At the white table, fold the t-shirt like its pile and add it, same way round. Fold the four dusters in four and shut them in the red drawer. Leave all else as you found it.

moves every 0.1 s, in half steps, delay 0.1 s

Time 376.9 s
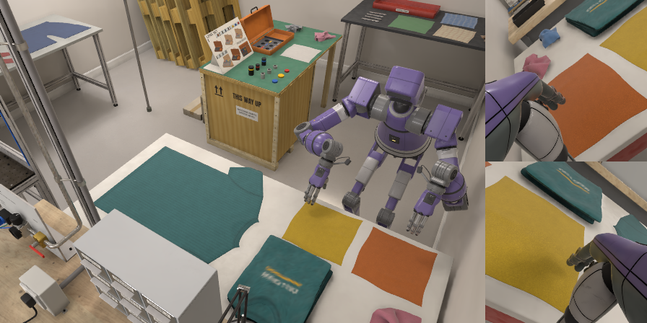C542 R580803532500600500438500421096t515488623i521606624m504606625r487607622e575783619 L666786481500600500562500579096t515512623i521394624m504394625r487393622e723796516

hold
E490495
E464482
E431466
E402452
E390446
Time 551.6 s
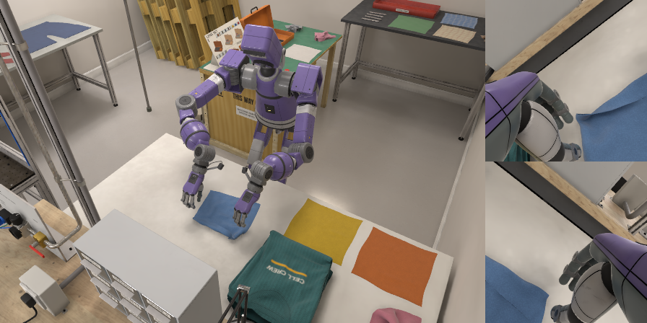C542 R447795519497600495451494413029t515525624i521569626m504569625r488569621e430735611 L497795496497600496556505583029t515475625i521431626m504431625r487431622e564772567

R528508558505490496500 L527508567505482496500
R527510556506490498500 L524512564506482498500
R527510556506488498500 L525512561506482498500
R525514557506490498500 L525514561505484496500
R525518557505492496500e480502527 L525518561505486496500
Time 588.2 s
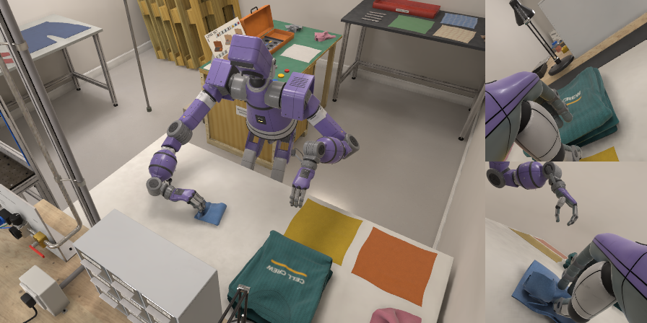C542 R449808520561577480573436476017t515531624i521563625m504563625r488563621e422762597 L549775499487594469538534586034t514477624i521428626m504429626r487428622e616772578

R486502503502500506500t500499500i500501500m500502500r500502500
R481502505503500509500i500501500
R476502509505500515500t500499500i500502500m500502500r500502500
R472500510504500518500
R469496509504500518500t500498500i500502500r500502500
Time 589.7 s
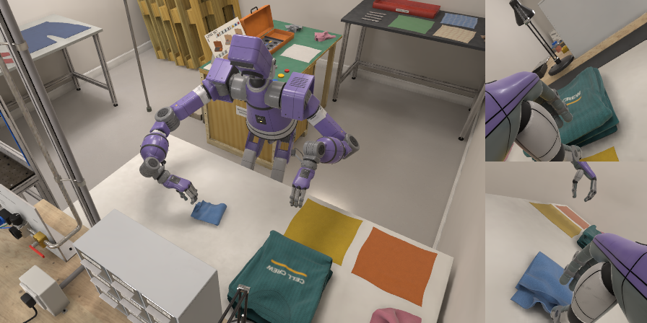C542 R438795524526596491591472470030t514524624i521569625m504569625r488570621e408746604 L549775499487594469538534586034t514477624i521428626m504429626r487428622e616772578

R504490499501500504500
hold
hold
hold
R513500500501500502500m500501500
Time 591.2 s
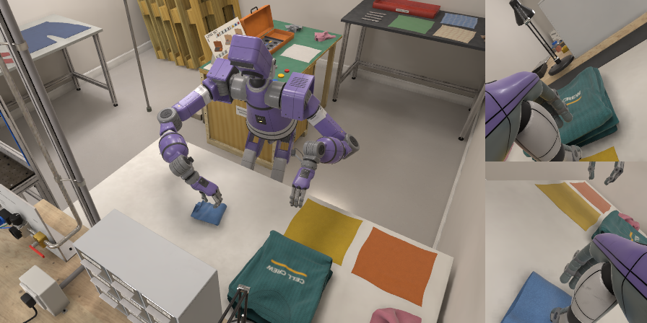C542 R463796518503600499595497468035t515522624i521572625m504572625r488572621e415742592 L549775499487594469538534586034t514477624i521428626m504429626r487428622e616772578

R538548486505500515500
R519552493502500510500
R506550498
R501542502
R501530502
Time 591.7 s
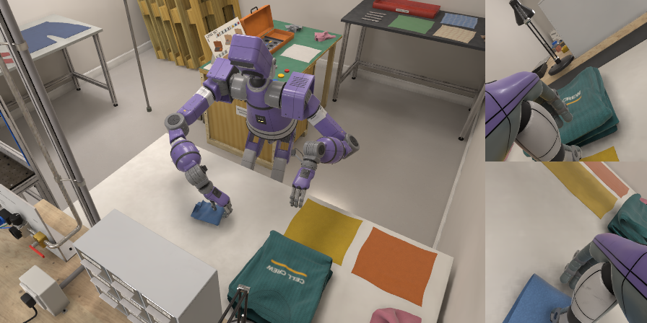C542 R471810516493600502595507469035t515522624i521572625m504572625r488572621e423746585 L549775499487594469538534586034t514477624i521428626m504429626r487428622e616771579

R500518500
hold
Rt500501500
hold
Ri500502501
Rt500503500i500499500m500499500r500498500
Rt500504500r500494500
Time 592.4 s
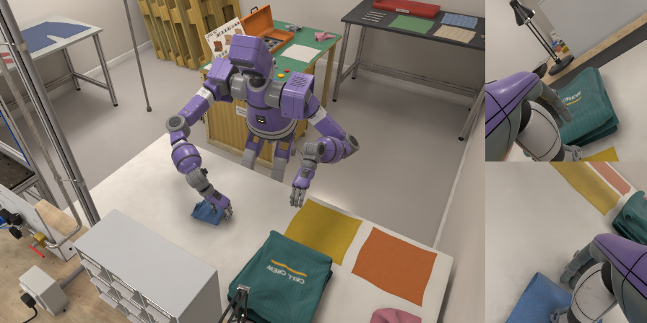C542 R471812516493600502595507468036t515521624i521571625m504572625r488572621e424747585 L549775499487594469538534586034t514477624i521428626m504429626r487428622e616771579

R496508499t500509498i500496499m500497499
R494508502t501514497i500494499m500496499r500496500
R494508502t500510498i500495499m500498499
R494506502t501510498i500495499m500498499r500498500
Rt501508499m500497500
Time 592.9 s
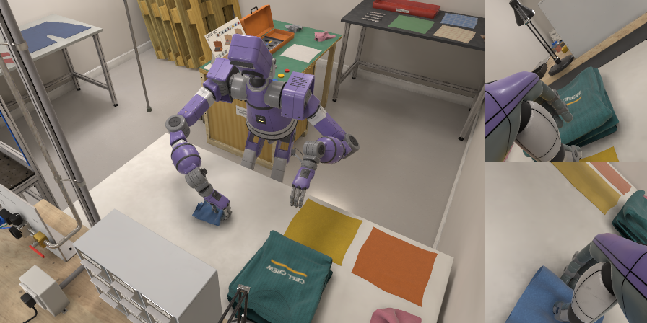C542 R470812516493600502595507468022t515530622i521566624m504568624r488566621e423747586 L549775499487594469538534586034t514477624i521428626m504429626r487428622e616771579

R496506501i500497500r500498500
R497506503t500506499i500497500m500497500r500498500
R497506503t500507499i500495500m500497500r500497500
R496506501m500497500r500497500
R494506502t501507499i499494499m500497500r500497500
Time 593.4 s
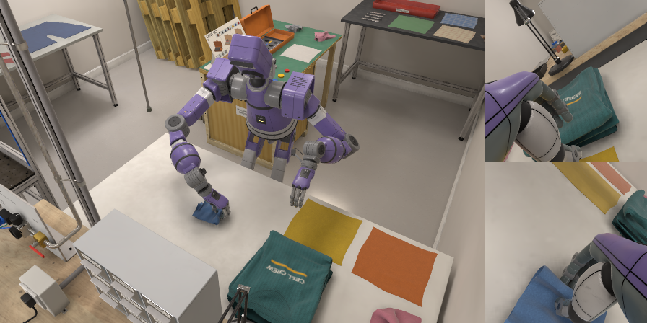C542 R470812516493600502595507469014t515535622i521564625m504564624r488563621e423747586 L549775499487594469538534586034t514477624i521428626m504429626r487428622e616771579

Rt501508498i499493498m500497500r500497500
R492508503r500497500
R492508503t501508498i500492498m500497499
R492508503r500498500
R494506502m500498499
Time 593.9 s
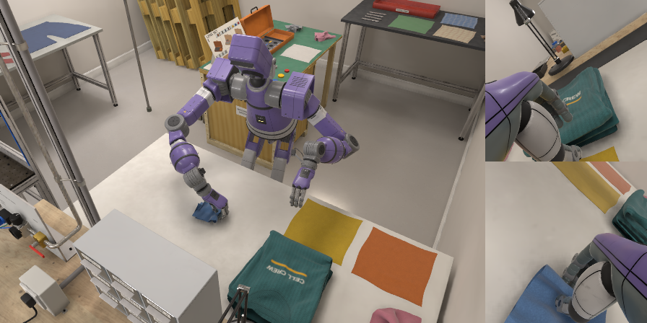C542 R469812516493600502595507468008t516539622i521562625m504561624r488559622e422747587 L549775499487594469538534586034t514477624i521428626m504429626r487428622e616771579

R495506504t500506498i500493498m500498500r500498500
R495506504
Rm500498500
Rr500499500
hold
Rt501505499
hold
Rr500499500
Rt500506498i499493498m500498499
hold
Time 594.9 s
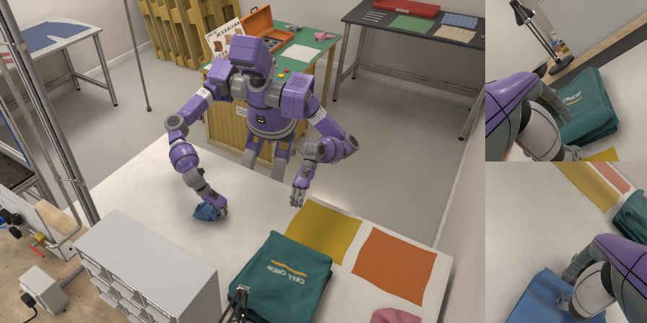C542 R468812517493600502595507468004t516541622i521560624m504559624r487556622e422747587 L549775499487594469538534586034t514477624i521428626m504429626r487428622e616771579

hold
R496498501501500497500t501506498
R496486501e492488501
R498470501498500494500
R498454501497500492500m500498500
R498448501497500492500
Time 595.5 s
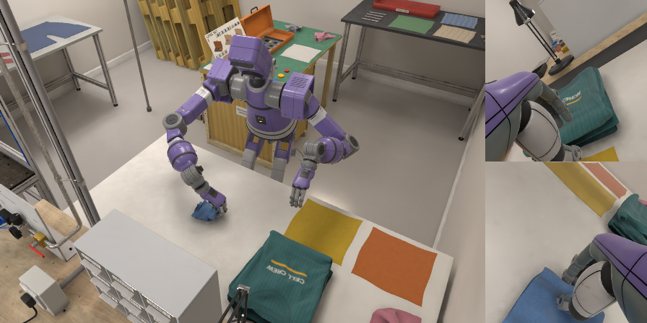C542 R468808517496600501595504468003t515541622i520559624m504559624r488556622e420745588 L549775499487594469538534586034t514477624i521428626m504429626r487428622e616772578

R498448501497502492500r500499500
R499450504498504494500m500498499
R502450510498506494500i500493498
R501448519498508494500e472474523
R501450525500510494500
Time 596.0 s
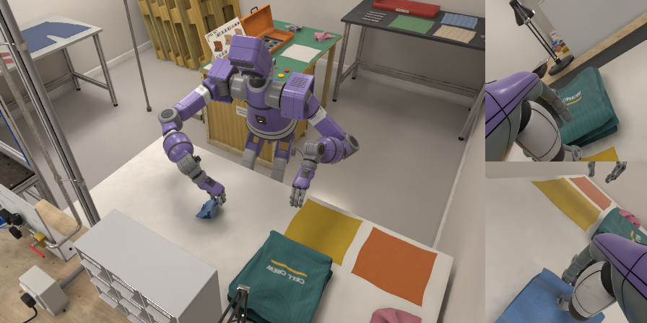C542 R468794518502600498594498465003t515541622i521559624m504558624r488555622e415740591 L549775499487594469538534586034t514477624i521428626m504429626r487428622e616772578

R501454532500508494500
R500456536498508494500t501507498
R501458538498508494500
R501464538499506496500
R501472532501506497500m500497499r500499500
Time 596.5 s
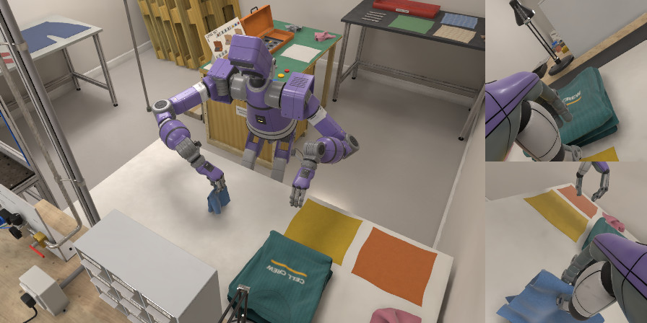C542 R468781527506600496590493458003t515541622i521559625m504558624r488555622e407735600 L549775499487594469538534586034t514477624i521428626m504429626r487428622e616772579

R502480523501504497500
hold
R499498504
Ri500493498
R500500500
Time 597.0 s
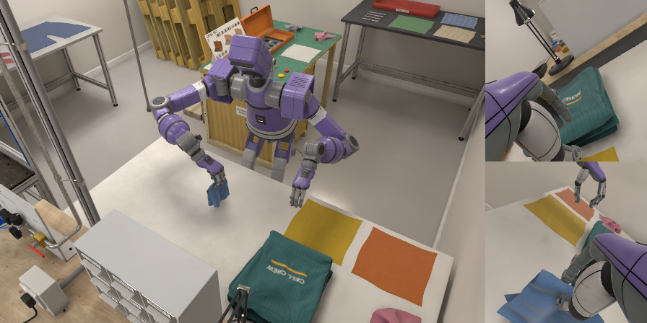C542 R468778532507600496589492456003t515541622i521559625m504558624r488554622e404733605 L549775499487594469538534586034t514477624i521428626m504429626r487428622e616772579

hold
Rt501508497
Ri499493498
hold
hold
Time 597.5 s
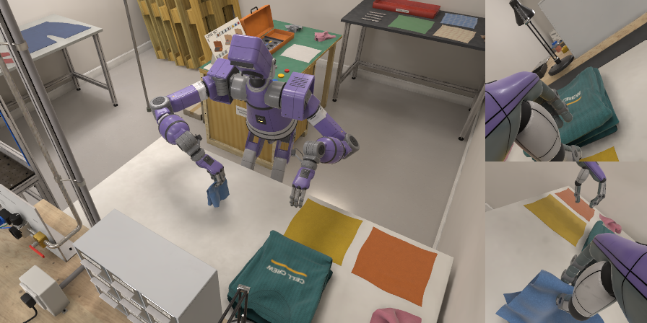C542 R468778532508600496589492456003t515541622i521559625m504558624r488554622e404733605 L549775499487594469538534586034t514477624i521428626m504429626r487428622e616772578

hold
hold
hold
hold
hold
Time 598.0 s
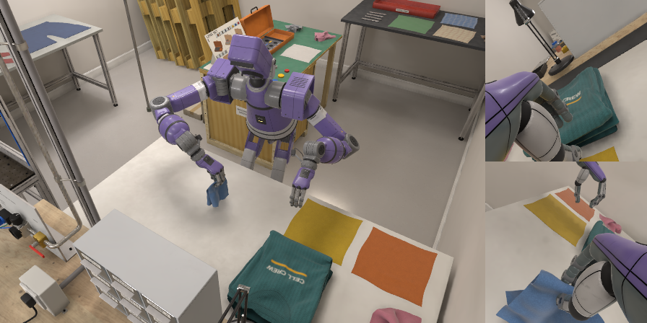C542 R468778532508600496589492456003t515541622i521559625m504557624r488554622e404733605 L549775499487594469538534586034t514477624i521428626m504429626r487428622e616772578

B499501500
B497503499
B495507498
B492511497
B489515496
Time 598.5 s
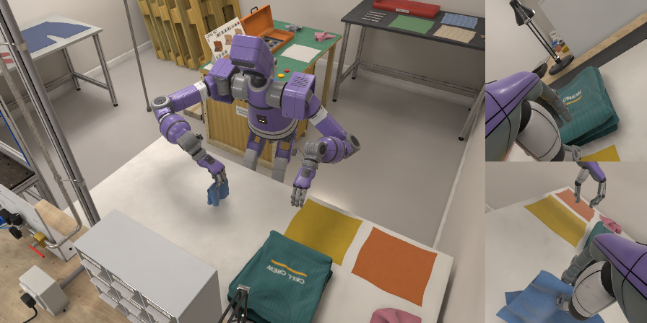C542 R470778532508600496589491455003t515541622i521559625m504557624r488554622e406733605 L551775499487594469538534586034t514477624i521428626m504429626r487428622e618772579

B487517495
B485520494
B482524494
B480527493
B478529492
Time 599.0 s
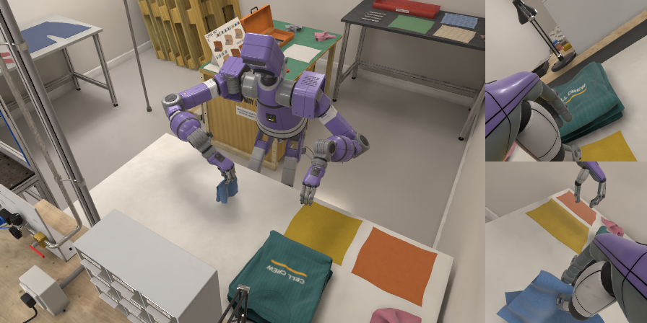C542 R481778536508600496588491454003t515541622i521559625m504557624r488554622e417733610 L561775502486594469540534585034t514477624i521428626m504429626r487428622e629772580

B477531491
B476533491
B475535490
B473537490
B472537490
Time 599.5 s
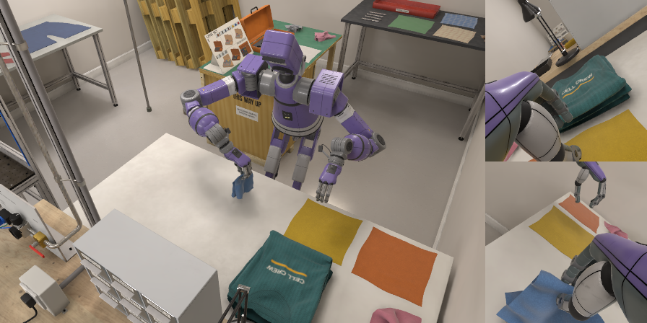C542 R499778543507600496587492451003t515541622i521559625m504557624r488554622e437733619 L578775505485594470543534584034t514477624i521428626m504429626r487428622e648772581

B471538490
B471540489
B471540489
B472539489
B471539489
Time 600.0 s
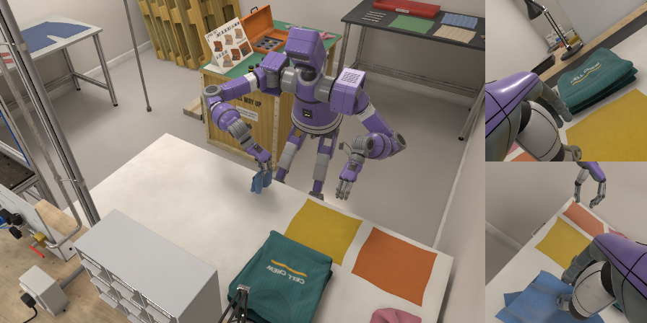C542 R522778549507600496584492447003t515541622i521559625m504558624r488554622e462733627 L599775508484594470546534582034t514477624i521428626m504429626r487428622e671772581

B472538489
B472538490
B474536490
B475534491
B477531491
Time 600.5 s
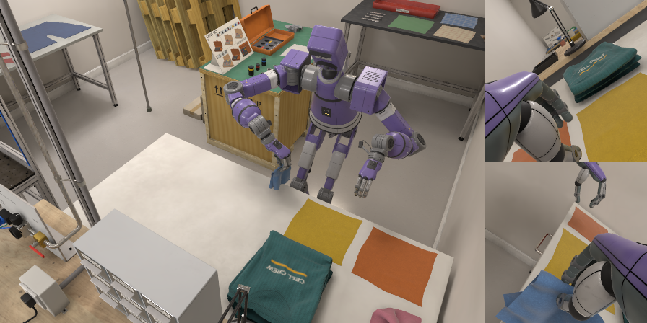C542 R543778555507600495582492444003t515541622i521559625m504558624r488554622e487733635 L618775511482594471549534580034t514477624i521428626m504429626r487428622e693772581

B478529492
B480527493
B481525493
B484522494
B486519495
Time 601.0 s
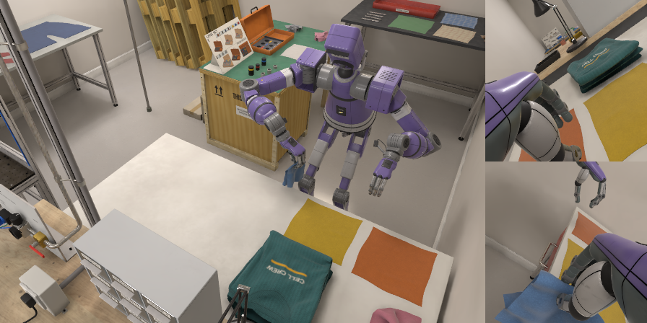C542 R558778558507600495581492442003t515541622i521559625m504558624r488554622e506733641 L633775512482594472552534579034t514477624i521428626m504429626r487428622e710772580

B489516496
B491512496
B493508497
B496505499
hold
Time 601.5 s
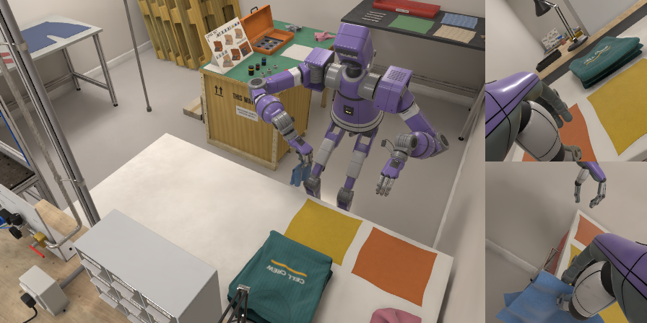C542 R566778560507600495580492440003t515541622i521559625m504558624r488554622e515733643 L639775513481594472553534578034t514477624i521428626m504429626r487428622e719772580

hold
hold
hold
hold
hold
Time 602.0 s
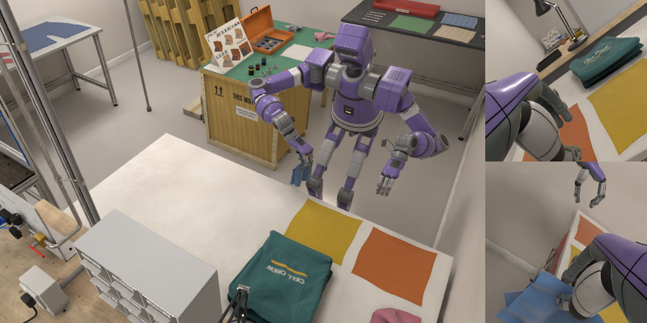C542 R566778560507600495580492441003t515541622i521559625m504558624r488554622e516733643 L639775513481594472553534578034t514477624i521428626m504429626r487428622e719772579

hold
hold
E510509
E530525
E547539
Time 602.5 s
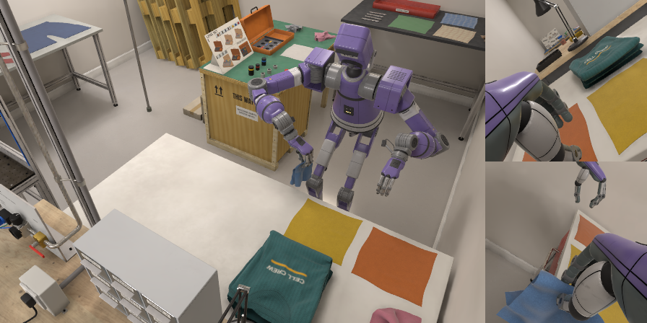C542 R566778560507600495580492441003t515541622i521559625m504558624r488554622e516733643 L639775513481594472553534578034t514477624i521428626m504429626r487428622e719772579

E548540
E533527
hold
hold
hold
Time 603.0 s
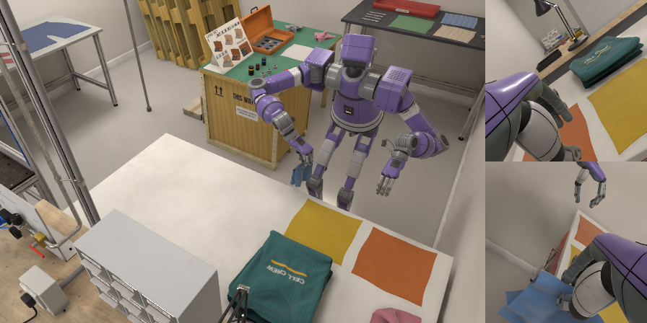C542 R566778560507600495580492441003t515541622i521559625m504558624r488554622e516733643 L639775513481594472553534578034t514477624i521428626m504429626r487428622e719772579

hold
hold
hold
hold
L503510509498500501500
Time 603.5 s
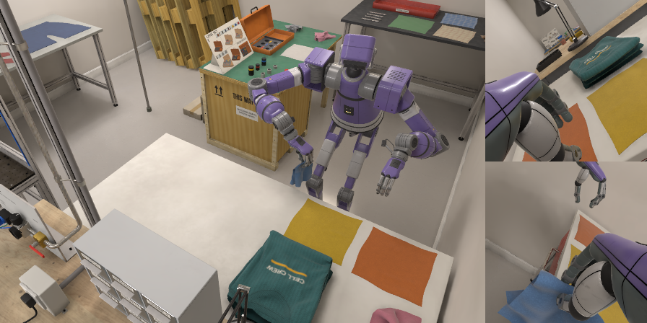C542 R566778560507600495580492441003t515541622i521559625m504558624r488554622e516733643 L639775513481594472553534578034t514477624i521428626m504429626r487428622e719772579

L506520523497500503500
L508534537493500504500
L509546546491500505500
L508556548492500507500
L504558545492500507500
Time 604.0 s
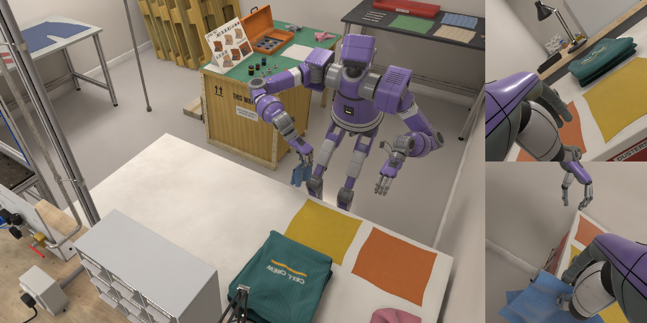C542 R566778560507600495580492441003t515541622i521559625m504558624r488554622e516733643 L641783521478592467551540576034t514477624i521428626m504429626r487428622e721777593

L498562539490500508500
L489564531490500508500
L480568523488500508500
L473570521488500508500
L471572520488500508500
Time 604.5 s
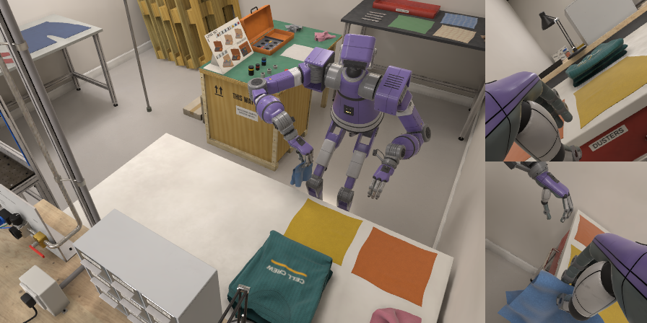C542 R566778560507600495580492441003t515541622i521559625m504558624r488554622e516733643 L638801529471586458548551572034t514477624i521428626m504428626r487428622e717784617

L471572520488500508500
L478572516488500508500
L484570508490500508500
L485564492493500504500
L482560477
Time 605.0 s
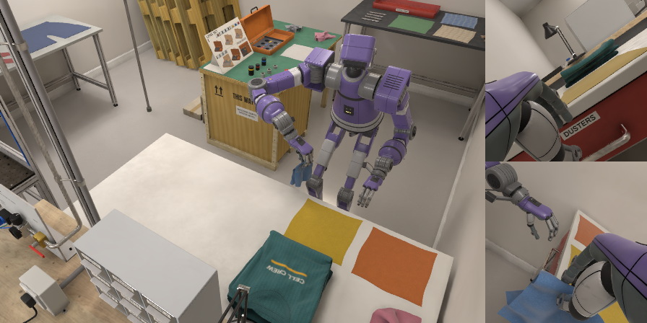C542 R566778560507600495580492441003t515541622i521559625m504558624r488554622e516733643 L632819533466579449544561566034t514477624i521428626m504428626r487428622e706789631

L475560464
L473558456
L474554458
L478548465
L483540474
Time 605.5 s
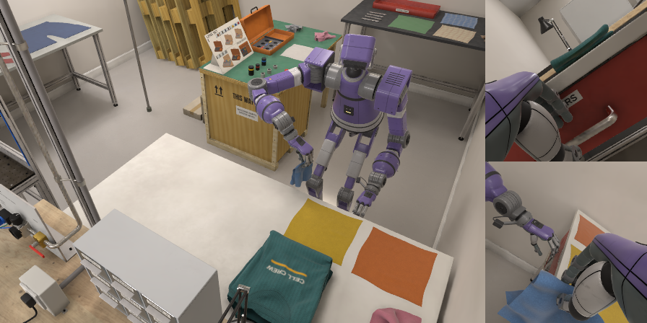C542 R566778560507600495580492441003t515541622i521559625m504558624r488554622e516733643 L625835523465579449544562565034t514477624i521428626m504428626r487428622e697795622

L488526483
L495512491
hold
Lm500499500
hold
Lt501497500i500504500m500503500r500503500
Lt501495500i500506500m500505500r500505500
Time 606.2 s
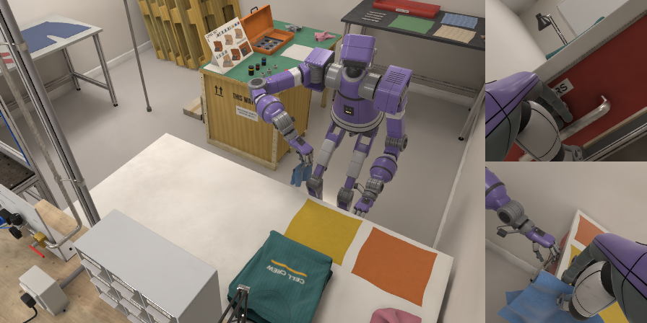C542 R566778560507600495580492441003t515541622i521559625m504558624r488554622e516733643 L623840520465579449544562565033t514477624i521429626m504430625r487428622e693797617

Lt500495500i500506500m500505500r500505500
Lt500496500i500506500m500505500r500505500
Lt500496500i500506500m500505500r500505500
Lt500496500i500506500m500505500r500505500
Lt500496500i500506500m500505500r500505500
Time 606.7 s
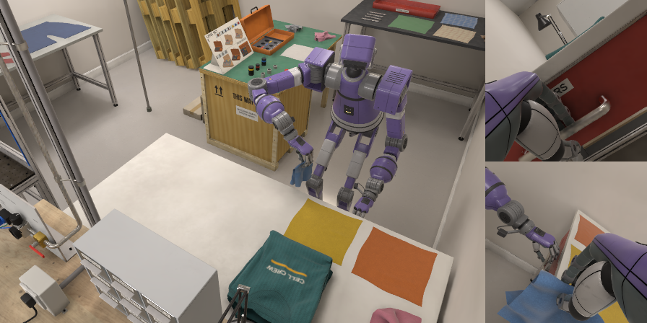C542 R566778560507600495580492441003t515541622i521559625m504558624r488554622e516733643 L623840520465579449544562565017t515470624i521438626m504438625r487436622e693797617

Lt500496500i500506500m500505500r500505500
Lt500496500i500507500m500505500r500505500
Lt500495500i500507500m500505500r500505500
Lt500495500i500502499m500506500r500505500
Lt500499499i500505498m500501499r500507500
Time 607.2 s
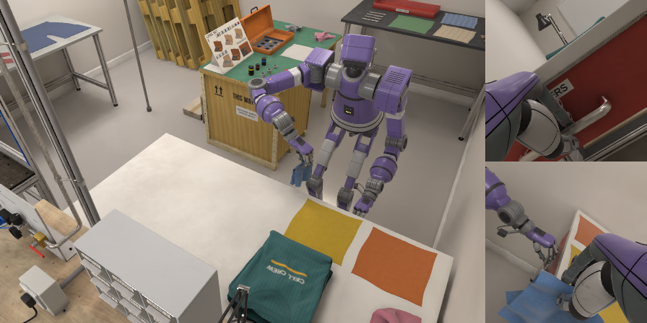C542 R566778560507600495580492441003t515541622i521559625m504558624r488554622e516733643 L623840520465579449544562565005t515465625i521445627m504445626r487443622e693797617

Lt501489496i499511496m500503498r501503499
Lt502479491i499516494m501505496r501505498
Lt503472488i498519492m501507496r501506497
Lr501505498
hold
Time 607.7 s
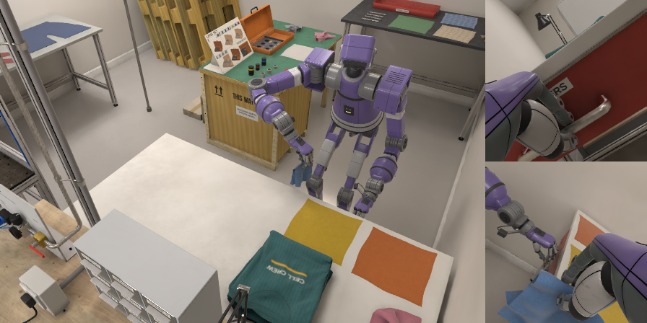C542 R566778560507600495580492441003t515541622i521559625m504558624r488554622e516733643 L623840519466579449544561566000t516462624i525448626m505448624r488446622e693797617

Lr501504498
Lm500504498
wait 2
L503496509
L508496516
L515496527i494518492
L520496535
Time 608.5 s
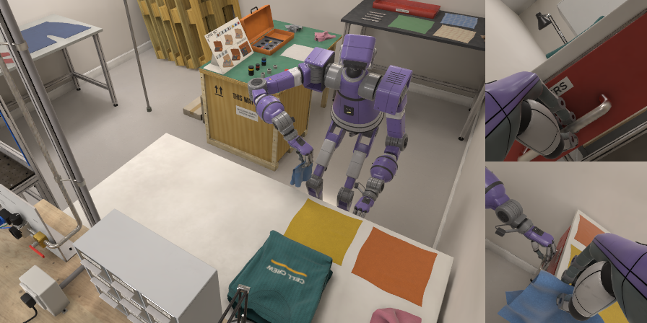C542 R566778560507600495580492441003t515541622i521559625m504558624r488554622e516733643 L625840522466579449544561566000t516462624i524448626m505448624r488446622e694796620

L524496541
L526496542
L526496542
L527496544t505475489m500503499r500505498
L529496543
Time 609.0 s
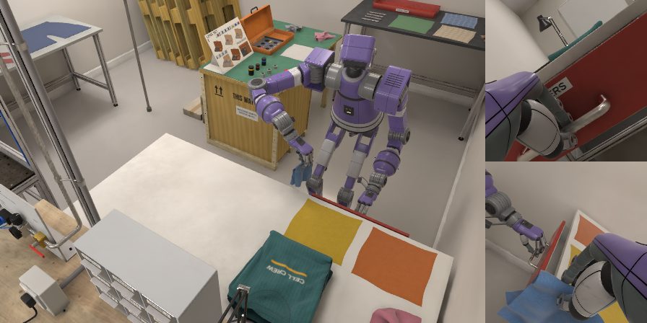C542 R566778560507600495580492441003t515541622i521559625m504558624r488554622e516733643 L632840533465579449544561566000t515461623i521448626m504448624r488446622e700793629

L529496543
L528496541
L529496543
L529496543
L529496543
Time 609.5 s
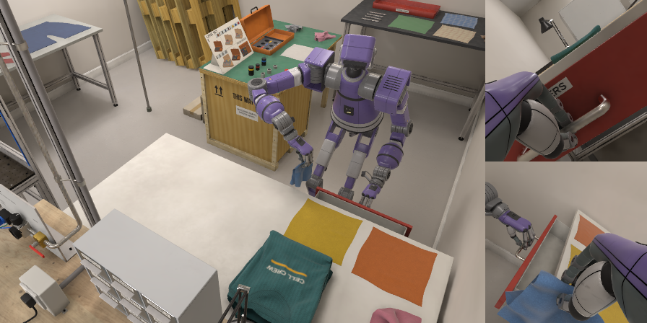C542 R566778560507600495580492441003t515541622i521559625m504558624r488554622e516733643 L639840544465579449544561565000t515462624i521448626m504448624r487446622e705787639

L528496541r501506497
L528496541
L529496543
L529496543
L528496539
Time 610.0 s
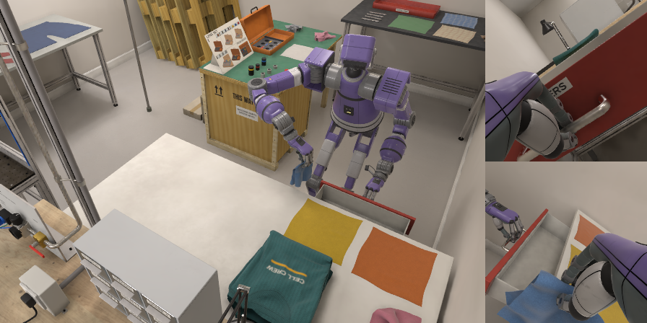C542 R566778560507600495580492441003t515541622i521559625m504558624r488554622e516733643 L646840554466579449544561565000t515462624i521448626m504448624r487447622e708782646

L525496536
L520496527
L515496520
hold
L504496505
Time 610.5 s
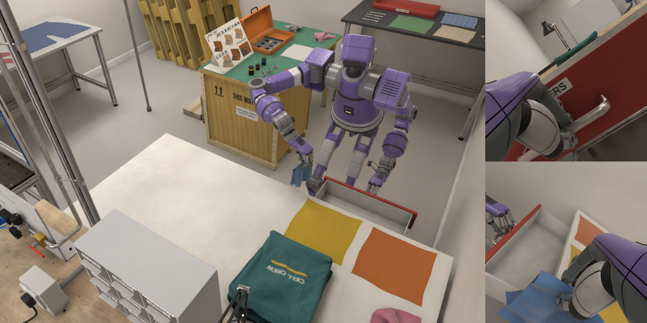C542 R566778560507600495580492441003t515541622i521559625m504558624r488554622e516733643 L650840561465579449544561565000t516462624i521448626m504448624r487447621e711776652

hold
hold
L508496510
L515496520
L519496525
L519496525
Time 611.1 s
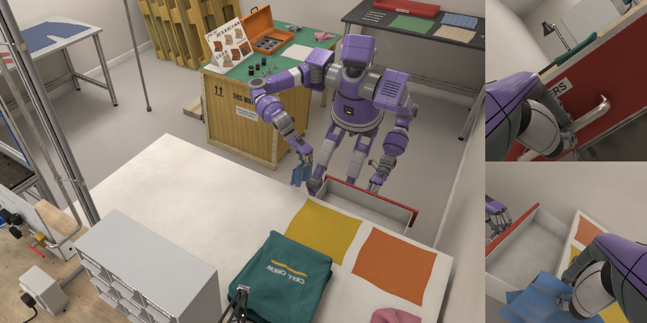C542 R566778560507600495580492441003t515541622i521559625m504558624r488554622e516733643 L653840564465579449544561565000t516462624i521448626m504448624r487447621e712774654

L519496525m500502499
L519496525
L519496525
L516496524
L511496515
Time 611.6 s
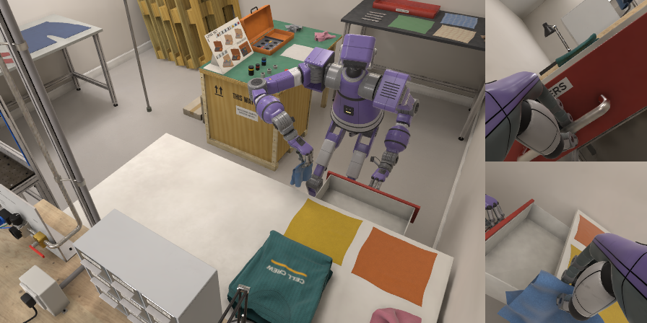C542 R566778560507600495580492441003t515541622i521559625m504558624r488554622e516733643 L657840570465579449544561565000t516462624i521448626m504448624r487447621e713770657

L506496506
hold
hold
L510496511
L518496523
L523496530
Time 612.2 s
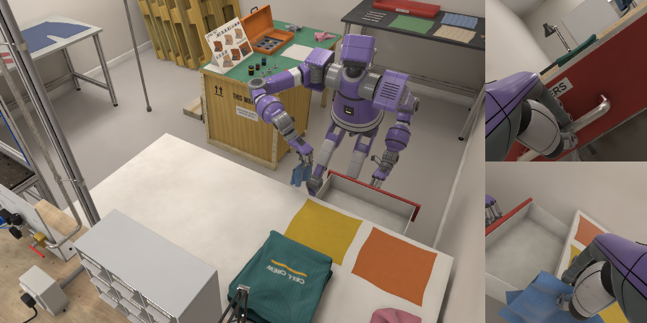C542 R566778560507600495580492440003t515541622i521559625m504558624r488554622e516733643 L658840572465579449544561565000t516462624i521448626m504448624r487447622e714768659

L523496532
L523496530
L522496529
L515496518m500501500r501507497
hold
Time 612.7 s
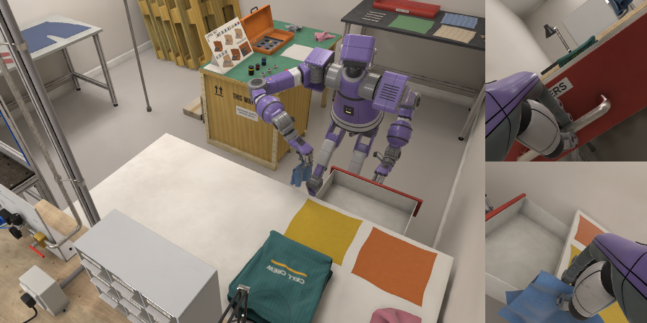C542 R566778560507600495580492441003t515541622i521559625m504558624r488554622e516733643 L663840580465579449544561565000t516462624i521448626m504448624r487447621e715763662

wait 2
Lt502487495i499509496r501503498
Lt500499500i500501500m500499500r500499500
Lt500501500i500499500
Lt500501500i500499500m500498500r500499500
Lt500501499i500496500m500498500r500498500
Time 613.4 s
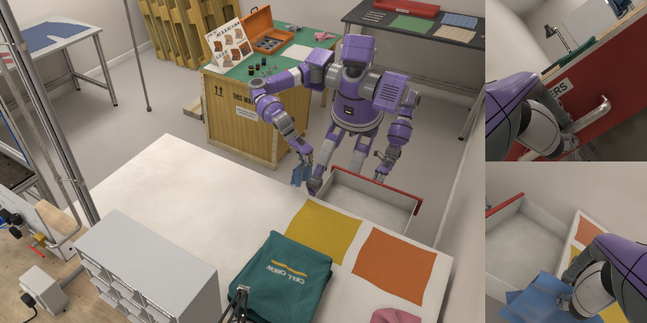C542 R566778560507600495580492441003t515541622i521559625m504558624r488554622e516733643 L664840581465579449544562565003t516464624i521446627m504447625r487445622e715762663

Lt500501499i500497499m500497500r500497500
Lt499507499i500487498m500490500r500491500
Lt499513500m500486500r500492499
Lt499510500i500487499r500491500
Lt500504501i500494501r500493500
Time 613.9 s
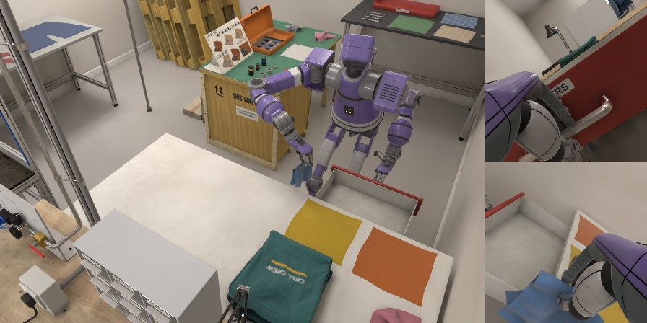C542 R566778560507600495580492441003t515541622i521559625m504558624r488554622e516733643 L664840581466579449544562565025t515475624i521435625m504435625r487437621e715762663

Lt500499501
Lm500497501
Lm500496501r500499500
hold
Lm500496501
hold
Lm500495502
L501494504
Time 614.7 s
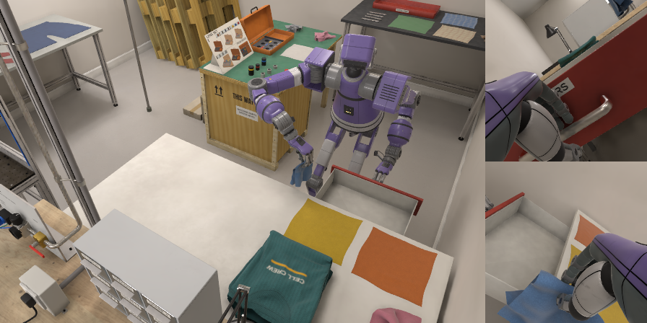C542 R566778560507600495580492441003t515541622i521559625m504558624r488554622e516733643 L664840581466579449544562565029t515476625i521431626m504433625r487431621e715762663

L508482512502500499500
R503500503 L511464515505500496500
R504502507501500502500 L509444514508500493500m500501499
R507504508503500503500 L506426506510500492500m500502499
R510504511 L503414495513500494500m500502499
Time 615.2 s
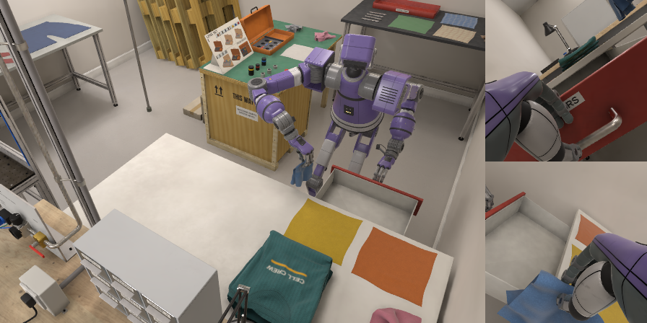C542 R567778561506600496580493440003t515541622i521559625m504558624r488554622e516733643 L666828584469583453546556569031t515476625i521431626m504429626r487431621e719750667

R513504515501498504500 L497418484511500494500
R515506518504498505500 L492438475507500496500
R516506522504498505500 L482462458503500497500r500499500
R518508523504498505500 L467474433
R518508523504500505500 L458480417t500501500i500499500
